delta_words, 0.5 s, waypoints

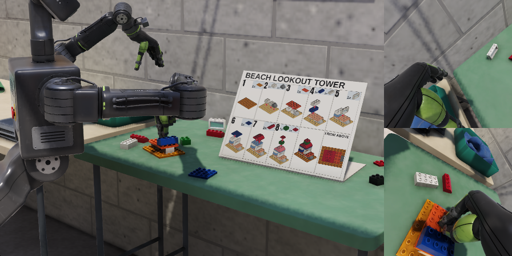R -98 511 1856, 0 100 3, -47 -3 88, 0, tips 14 41 124, 23 48 125, 6 50 126, -10 41 61, -22 40 55. L -161 315 2135, 0 100 0, -72 0 -69, 96, tips 15 12 123, 21 -106 124, 4 -106 125, -13 -107 122, -28 -104 102. Base. Camera 564, 0 25 97, 100 1 0

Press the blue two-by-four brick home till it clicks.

R up 6t501503499i501503501m499500500r500500503l500499503 L right 0 B500500500
